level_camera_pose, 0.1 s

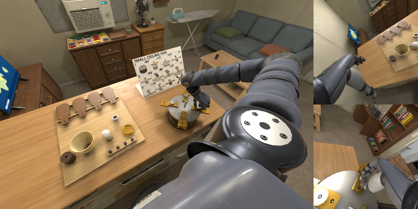R 258 574 460, 0 100 1, 97 1 -23, 19, tips 14 29 124, 25 62 126, 6 63 125, -9 40 59, -21 41 53. L -466 284 -36, 0 100 0, 64 0 -77, 96, tips 15 12 123, 21 -106 124, 4 -106 125, -13 -107 122, -28 -104 102. Base. Head -40 50. Camera 715, 0 77 64, 100 0 0
R565643365500600501597501477019t500500500i500500500m500500500r500500500l500500500 L384571241500600500564500423096t500500500i500500500m500500500r500500500l500500500 B500500500 E500500

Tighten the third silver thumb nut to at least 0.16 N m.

R565644365500600500575500434004t504520494i497489497m500492497r499501499l500500499
